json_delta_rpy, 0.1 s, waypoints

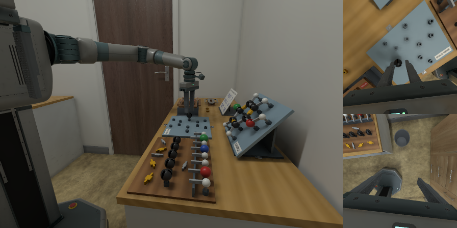R 452 -172 288, 0 0 -100, 0 -100 0, 128. L 536 607 75, 0 0 -100, -27 -96 0, 39. Base. Camera 834 -285 337, -40 87 -29, 91 42 -2

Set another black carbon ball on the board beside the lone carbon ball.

{"right": {"position": {"x": 0.8, "y": -0.3, "z": -0.4}, "rotation": {"roll": 0.1, "pitch": 0.0, "yaw": 0.0}}, "left": {"position": {"x": 9.2, "y": -45.3, "z": 2.7}, "rotation": {"roll": 0.1, "pitch": 0.0, "yaw": 0.5}}, "base": {"forward": 0.1, "left": 0.0, "turn_left": 0.0}}
